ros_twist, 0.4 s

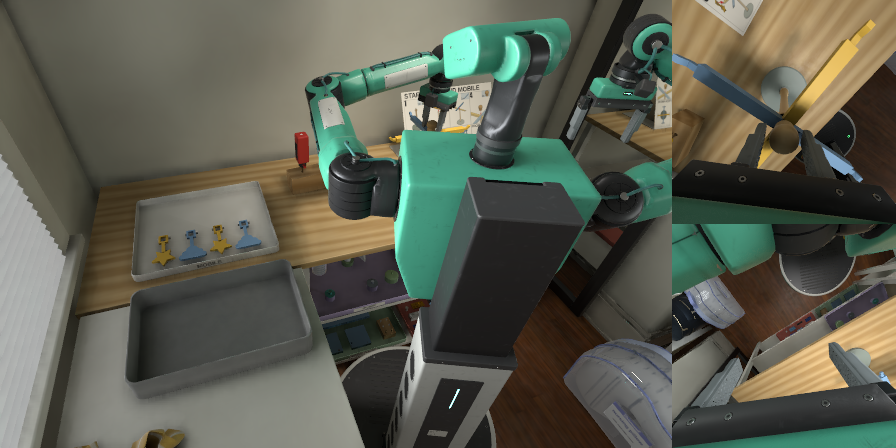R 260 -299 468, 0 0 -100, 0 100 0, 110. L 597 16 299, 0 0 -100, -65 -76 0, 44. Base. Camera -594 240 890, 75 5 -66, 9 -100 2

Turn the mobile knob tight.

right_twist: {linear: {x: 0.000, y: 0.000, z: 0.000}, angular: {x: 0.00, y: 0.00, z: 0.00}}
right_gripper: {position: 0.110}
left_twist: {linear: {x: 0.000, y: 0.001, z: 0.000}, angular: {x: 0.00, y: 0.00, z: 2.06}}
left_gripper: {position: 0.044}
cmd_vel: {linear: {x: 0.000, y: 0.000}, angular: {z: 0.000}}
